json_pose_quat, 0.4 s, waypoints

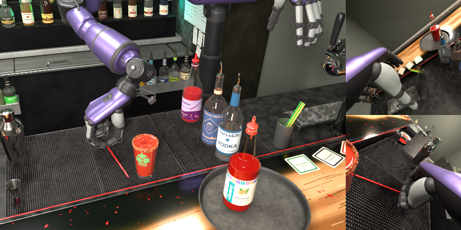R 639 -787 23, 0 0 -100, -1 -100 0, 0, tips 28 69 196, 32 91 198, 12 76 117, -17 71 104, -37 71 95. L 663 -40 427, 0 0 -100, -100 0 0, 168, tips 26 18 216, 37 -182 218, 7 -183 219, -22 -184 213, -49 -181 180. Camera 1722 -982 865, -77 34 -54, 37 93 5
{"right": {"position": [0.639, -0.787, 0.023], "rotation": [0.002, -1.000, 0.004, 0.000], "gripper": 0.000, "thumb": [0.028, 0.069, 0.196], "index": [0.032, 0.091, 0.198], "middle": [0.012, 0.076, 0.117], "ring": [-0.017, 0.071, 0.104], "little": [-0.037, 0.071, 0.095]}, "left": {"position": [0.663, -0.040, 0.427], "rotation": [0.000, -0.707, 0.707, 0.000], "gripper": 0.168, "thumb": [0.026, 0.018, 0.216], "index": [0.037, -0.182, 0.218], "middle": [0.007, -0.183, 0.219], "ring": [-0.022, -0.184, 0.213], "little": [-0.049, -0.181, 0.180]}}

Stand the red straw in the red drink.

{"right": {"position": [0.640, -0.786, 0.036], "rotation": [0.002, -1.000, 0.004, 0.001], "thumb": [0.030, 0.077, 0.192], "index": [0.034, 0.084, 0.195], "middle": [0.012, 0.078, 0.110], "ring": [-0.017, 0.074, 0.099], "little": [-0.037, 0.072, 0.090]}}
